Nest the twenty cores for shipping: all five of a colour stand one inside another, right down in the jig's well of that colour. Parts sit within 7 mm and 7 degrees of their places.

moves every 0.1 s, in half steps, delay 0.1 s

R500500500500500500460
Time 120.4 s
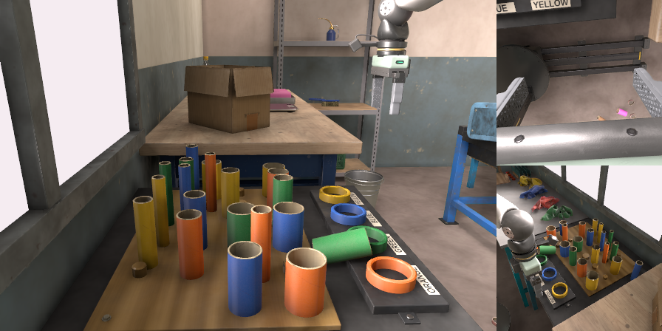C518 R585537481500600500495500600110e634453409

R497502492500500500460
R492506483500502502463
R479512462
R468520440501504504500
R460526423501506506500
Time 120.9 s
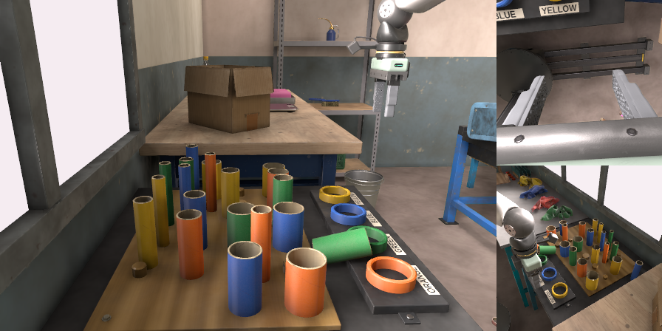C518 R581540475499600500497500600067e634452407

R457530415499506506500
R454532411499506506500
R454532409501506506500
R454530407501504506500
R452532409499504506500
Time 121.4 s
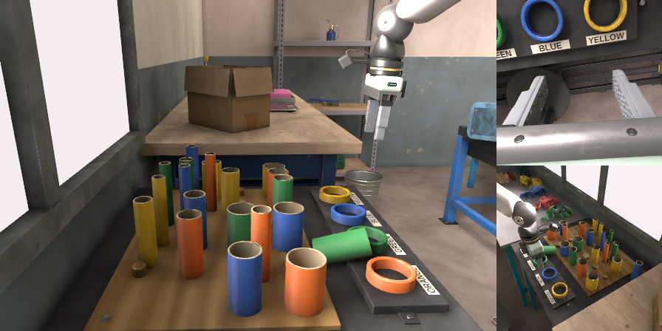C518 R569548451493600501503499600067e634449398

R452532409499506508500
R454530409501506508500
R454530409501506506500
R454534411499506506500
R454534411499506506500
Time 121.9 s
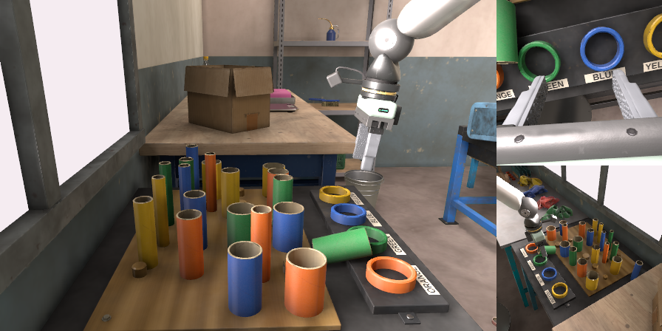C518 R556557425486599502508499600067e631448391

R454534411501506506500
R455534415501506508500
R460534423499504506500
R472530441499502504500
R481524464501502504500
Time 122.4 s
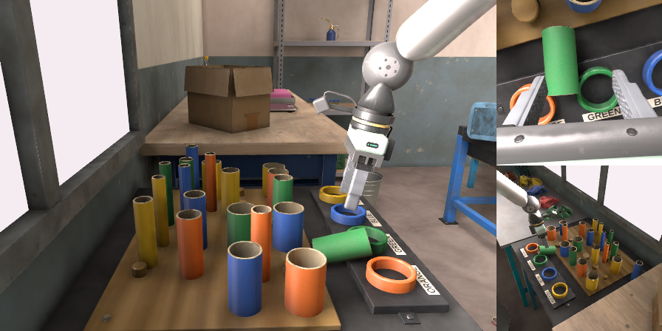C518 R544567402481598502513500599067e623451384

R492514485
hold
R500500500
hold
hold
R500506500
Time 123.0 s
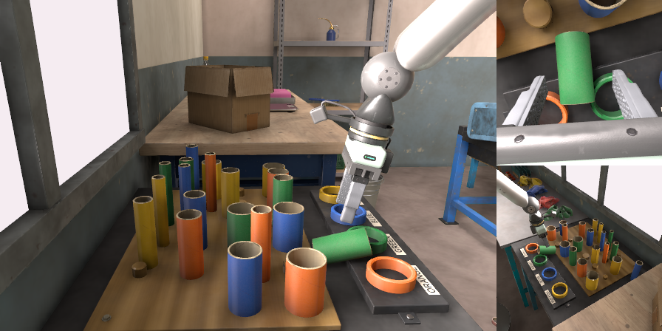C518 R542569399480598503514500599067e620452382

R498518498
R495538495
R491558491
R491560493
R496552497
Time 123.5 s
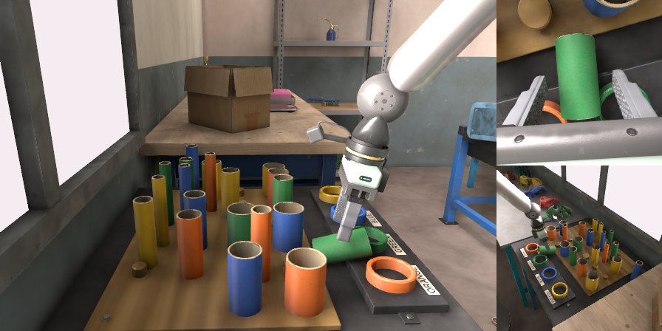C518 R541579398480598503514500599067e615455382

R500538498
R500526498
R500512500
R500504500
hold
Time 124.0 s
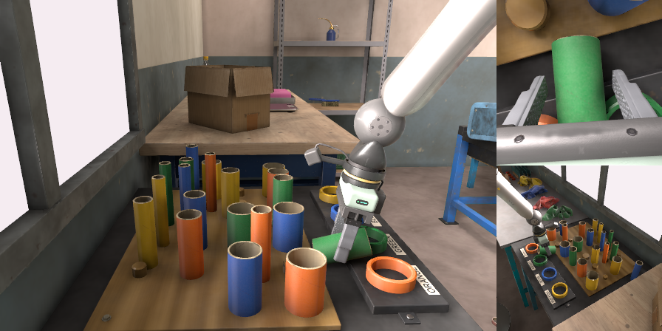C518 R541587397480598503514500599067e609460383

R500500500500500500479
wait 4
R500500500500500500497
hold
hold
R500486500
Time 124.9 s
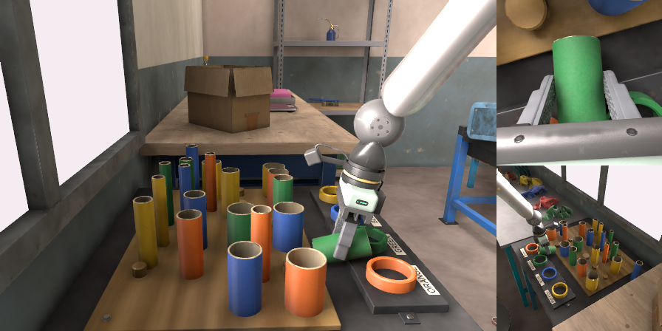C518 R541587397480598503514500599048e609460383

R500470500
R500454500
R500450500500500498500
R504456501503494490500
R507468505507486479500
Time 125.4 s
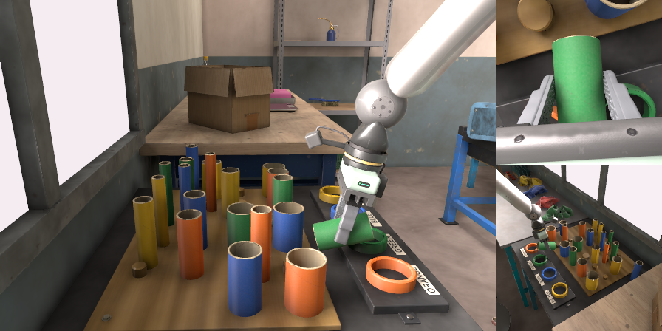C518 R541578397480598503514500599048e614456382

R509478507511482472500
R511486509510480470500
R513492508510480470500
R513494508512480470500
R513496508512480470500
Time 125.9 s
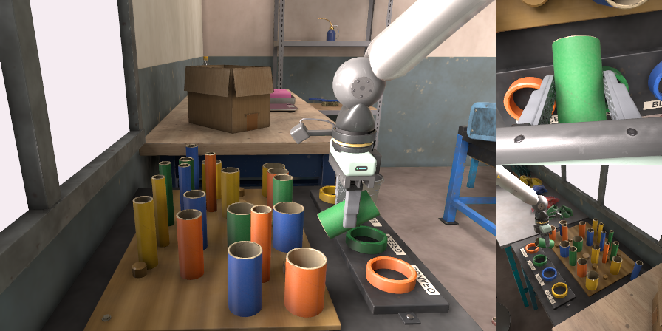C518 R543572399504599510496490599048e611458379

R513496508510480470500
R515496510510480470500
R515496508510480470500
R513498508510480470500
R513498510510480470500
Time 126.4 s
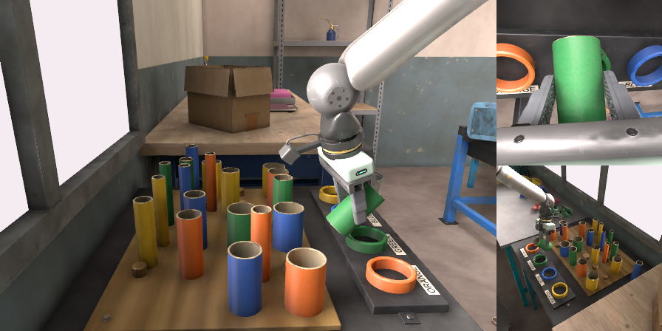C518 R547571402528593523473484595048e604464376

R516496512512480470500
R515496510513480472500
R515498510510480470500
R516498512510480470500
R516500512512480470500
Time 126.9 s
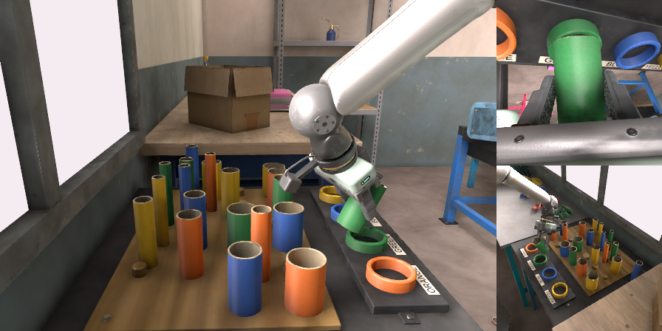C518 R552570405547579540451486586048e597470373

R516498512512480470500
R516500512510480470500
R516504512511480472500
R514508512511482474500
R511512509507484477500
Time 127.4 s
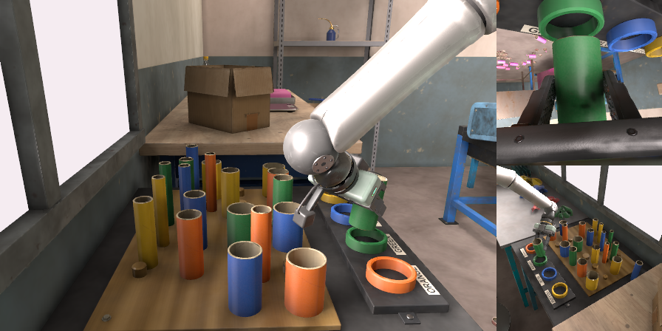C518 R556570408557559557432494573048e591477368

R507516505504490485500
R504518503503496494500
R502512502
R500504500
hold
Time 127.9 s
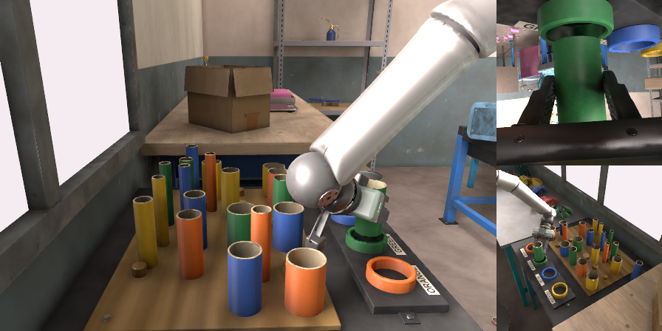C518 R558574410558549564426500567048e588482366

hold
R500504498
R500508498
R498510500
R498514500
R500522500
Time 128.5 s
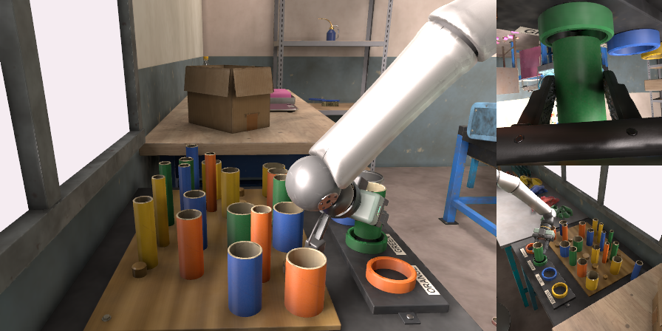C518 R557575409558550564426500567048e587483366

R502528500
R502522500
R500514500
hold
hold
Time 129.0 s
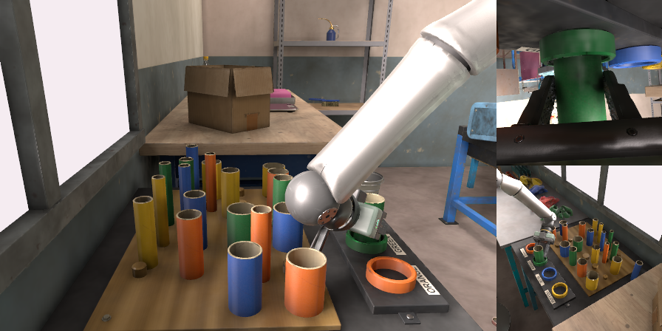C518 R558581409558550564426500567048e585486366

R500500500
hold
R500500500500500500515
hold
hold
hold
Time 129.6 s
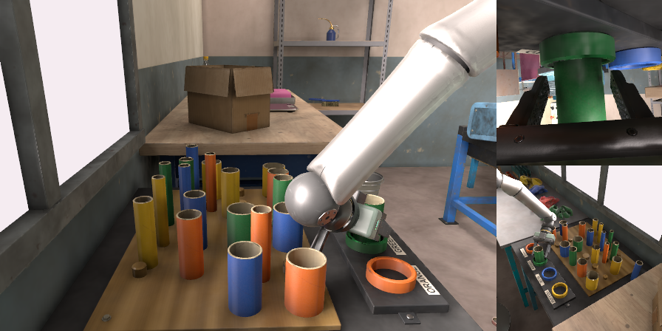C518 R558581409558550564426500567063e585486366

R500498500
R500490500
R500476500
R500452500
R500432500
R500424500
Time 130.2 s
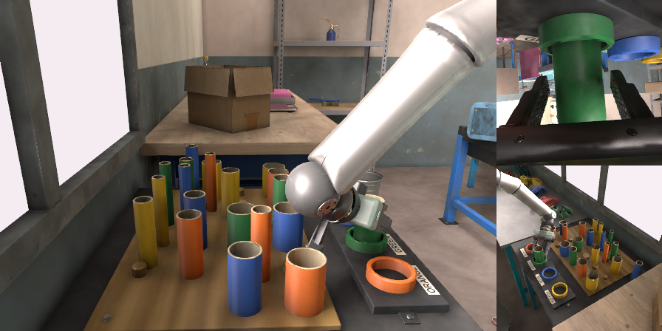C518 R557575409558550564426500567063e587483366

R500428500
R500446500
R500466500
R498484500
hold
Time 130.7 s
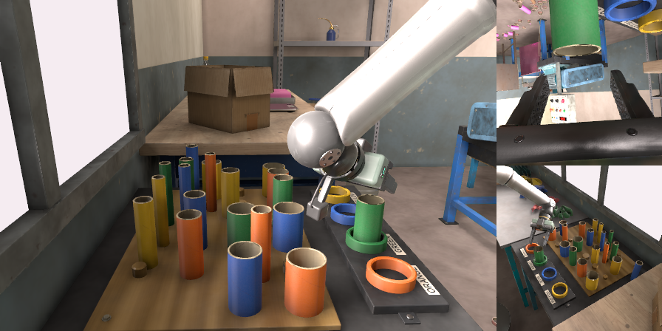C518 R558559409558550564426500567063e594474367

hold
hold
B500497500
B500487500
B500474500
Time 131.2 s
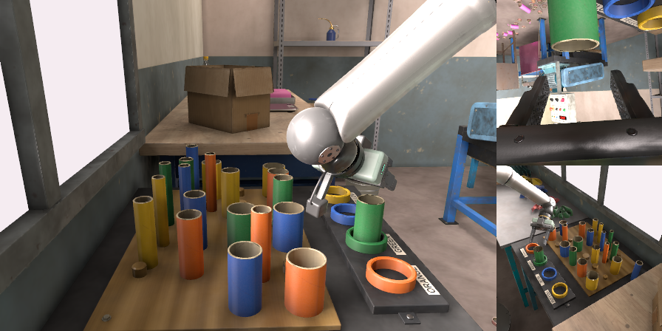C518 R557558410558550564426500567063e594474367

B500461500
B500452500
B500445500
B500440500
B500439500
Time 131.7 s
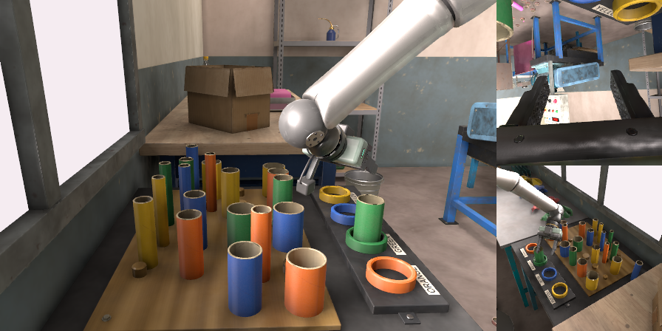C518 R556558435558550564426500567063e593474389

B500442500
B500449500
B500457500
B500467500
B500480500
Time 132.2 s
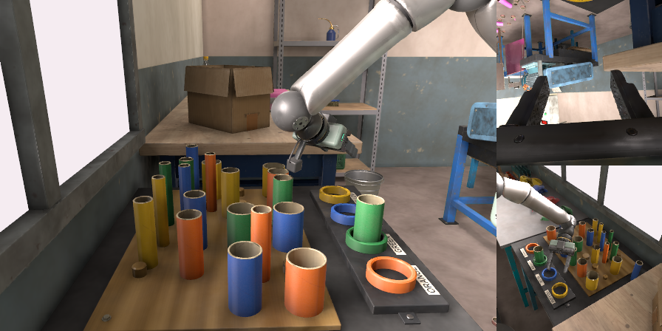C518 R555559464558550564426500567063e592474419

hold
hold
hold
hold
hold
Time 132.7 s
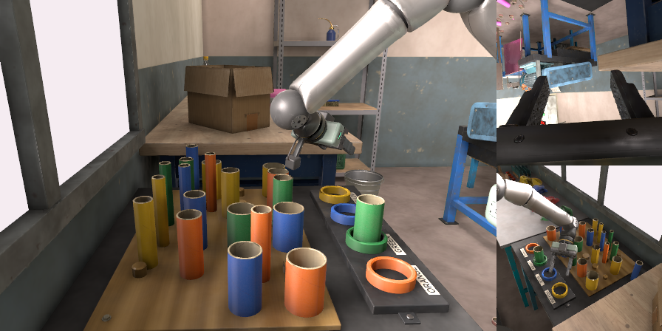C518 R555558467558550564426500567063e591474424

R498500498500500500513
R493500493498500502500
R484502484495502507500
R470502468488504514500
R454502454484506518500
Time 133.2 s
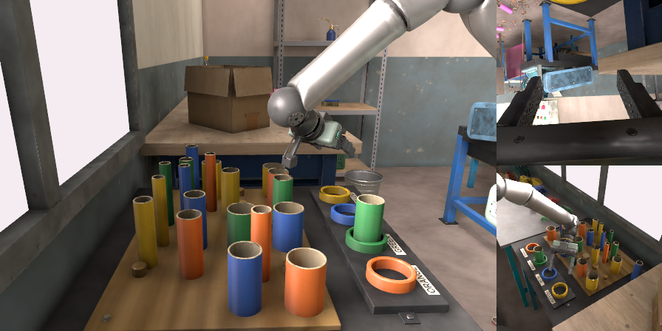C518 R552559464557554562427499568076e591474424

R444502445481506523500
R438504439479508525500
R437504437477508525500
R435504436477508525500
R435502436477508527500
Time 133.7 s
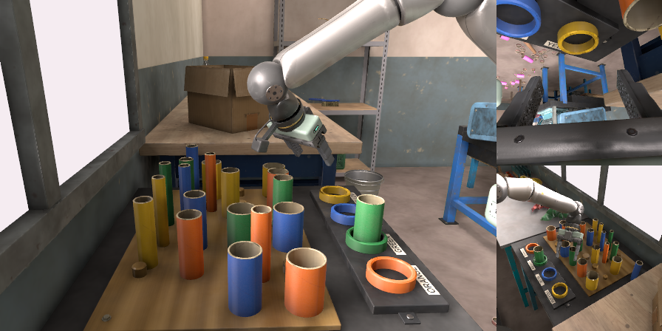C518 R536559448546576546432497573076e590475424

R437504436477508527500
R437506437477508527500
R435506438477506527500
R435506436477506527500
R435508436479508527500
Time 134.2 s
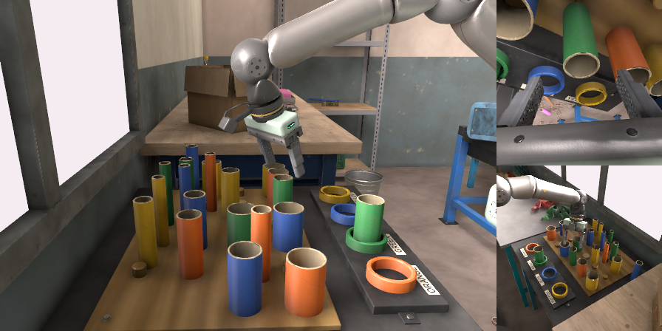C518 R518560430527593525438497579076e588478425

R435512436477508525500
R437516436477508525500
R442522443479506525500
R451526450483506522500
R468526470490504513500
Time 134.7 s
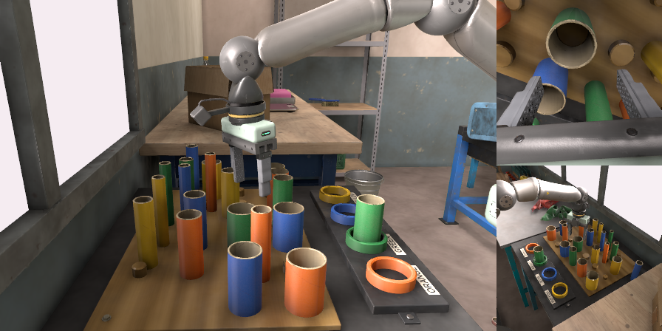C518 R501565413505600504445499583076e584483424

R484524484495502507500
R493514495
R500504500
hold
hold
R502512500
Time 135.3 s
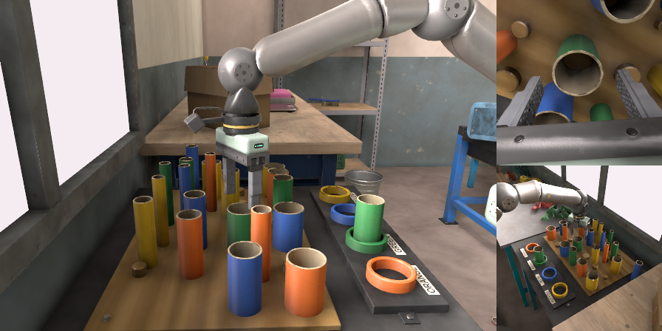C518 R497569410500600500446500584076e583485424

R502524498
R500534498
R500536500
R500530500
R500520500
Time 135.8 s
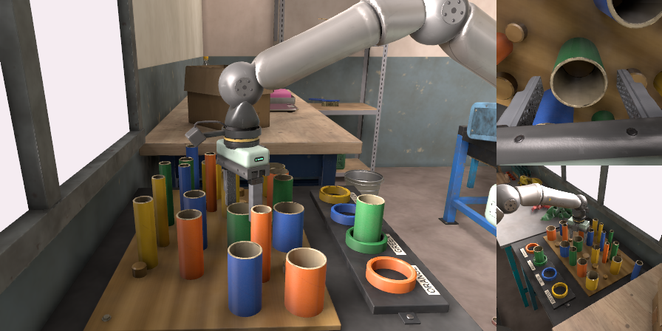C518 R497575410500600500446500584076e582487424

hold
R500504500
R500500500500498500479
hold
hold
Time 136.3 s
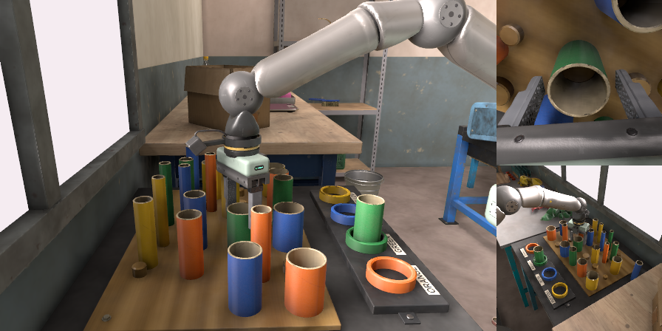C518 R497578410500600500446500584058e581488424

hold
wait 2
R500486500
R500470500
R500454500
R502444500498502500500
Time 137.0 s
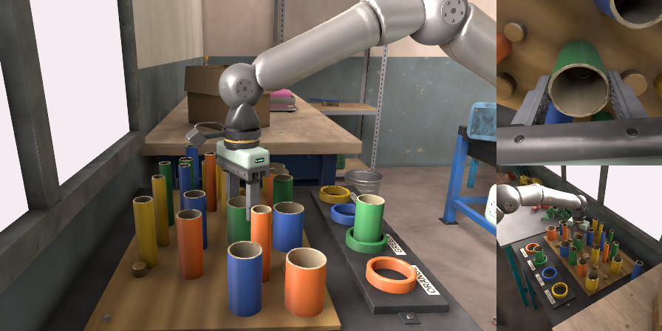C518 R498575410500600500446500584057e582487424

R514430500500504500500
R528420500500508500500
R556424499500514500500
R581436500500520500500
R596452498500524500500
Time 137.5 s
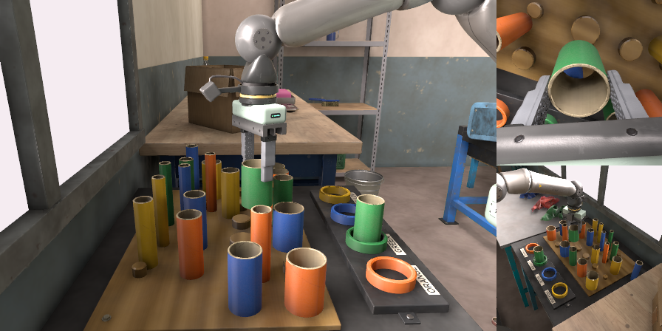C518 R507555410500600500453500588057e591474425

R605468499500526498500
R607480500502528498500
R609486500502528498500
R611492498500528498500
R607496500500528498500
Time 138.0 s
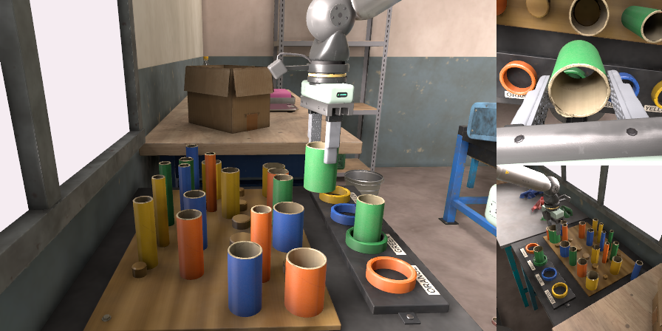C518 R533548409500600500475500597057e615454425

R597504500500524498500
R580514498500520500500
R548520498502512500500
R518520500
R502514502500500498500
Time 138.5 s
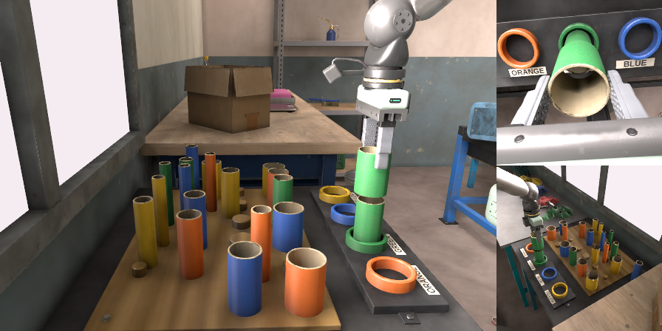C518 R557550409500600501495499600057e633445426

hold
hold
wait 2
R500502498
R502506498
R502510498
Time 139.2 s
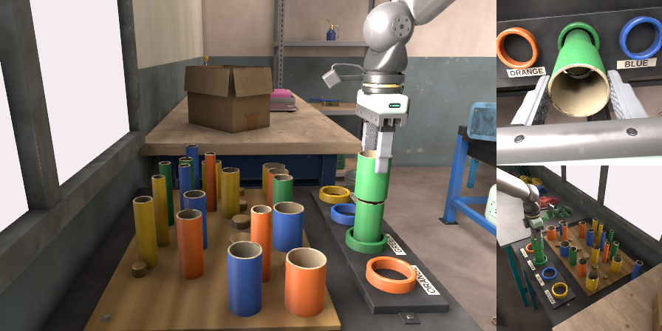C518 R557552409501600501495500600057e632446426

R500514500
R500522500
R500532500
R500542500
R500550500
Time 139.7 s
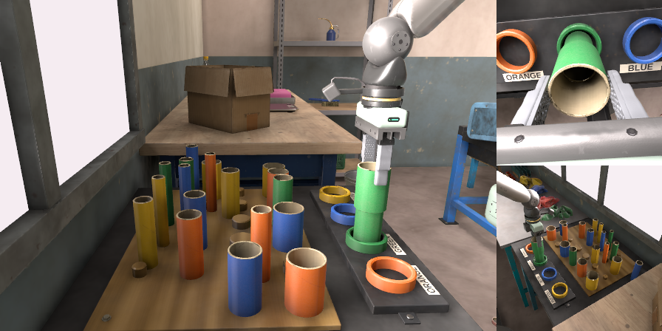C518 R557558409501600501495499600057e629447425

R500554500
R500554500
R500552500
R500550500
R500534500
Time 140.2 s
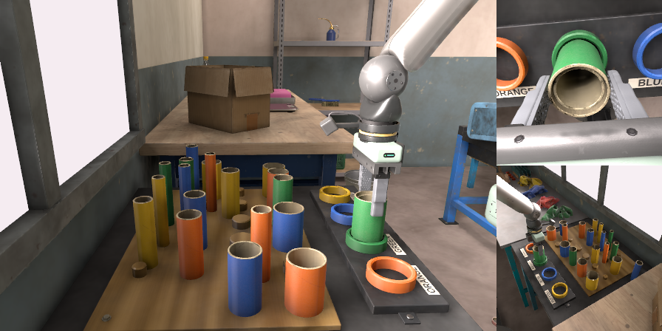C518 R557573409501600501495499600057e621451423

R500516500
R500506500
hold
hold
R500500500500500500515
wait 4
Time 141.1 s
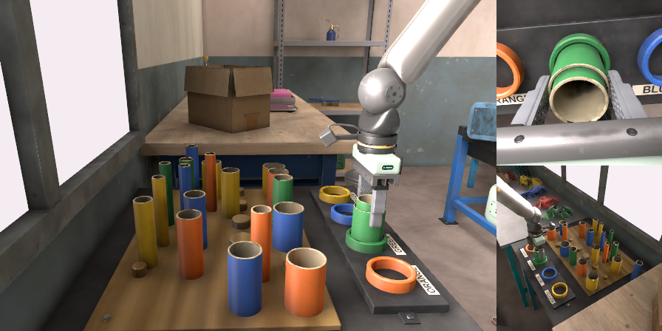C518 R557577409501600501495500600057e617453422

hold
R500498500
R500486500
R500470500
R500450502
